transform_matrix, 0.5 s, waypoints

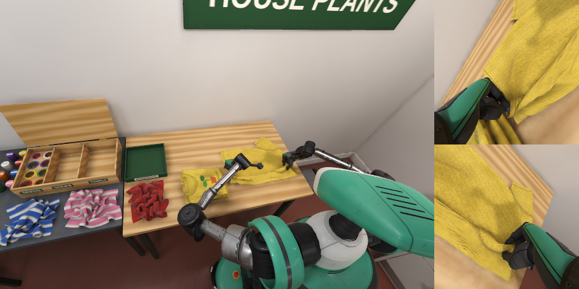R 472 -200 34, -33 -2 -94, 94 6 -33, 0, tips 12 41 122, 17 54 124, 7 45 63, -10 43 56, -22 41 51. L 492 133 29, -19 20 -96, -94 24 24, 0, tips 11 -58 116, 21 -30 114, 6 -47 63, -10 -43 56, -22 -42 51. Base. Camera -17 449 971, 60 -24 -76, -25 -96 10
right matrix: -0.062 0.942 -0.330 0.472 0.998 0.059 -0.017 -0.200 0.004 -0.330 -0.944 0.034; gripper: 0.000; thumb: 0.012 0.041 0.122; index: 0.017 0.054 0.124; middle: 0.007 0.045 0.063; ring: -0.010 0.043 0.056; little: -0.022 0.041 0.051
left matrix: -0.274 -0.942 -0.193 0.492 -0.952 0.237 0.196 0.133 -0.139 0.238 -0.961 0.029; gripper: 0.000; thumb: 0.011 -0.058 0.116; index: 0.021 -0.030 0.114; middle: 0.006 -0.047 0.063; ring: -0.010 -0.043 0.056; little: -0.022 -0.042 0.051
base: 0.000 0.000 0.000

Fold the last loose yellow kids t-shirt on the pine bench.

right matrix: -0.070 0.957 -0.281 0.460 0.998 0.068 -0.016 -0.200 0.004 -0.282 -0.959 0.049; thumb: 0.019 0.069 0.108; index: 0.022 0.026 0.109; little: -0.021 0.041 0.051
left matrix: -0.274 -0.953 -0.131 0.474 -0.951 0.248 0.187 0.133 -0.145 0.176 -0.974 0.046; thumb: 0.018 -0.068 0.110; index: 0.022 -0.026 0.111; middle: 0.006 -0.045 0.063; little: -0.021 -0.042 0.051
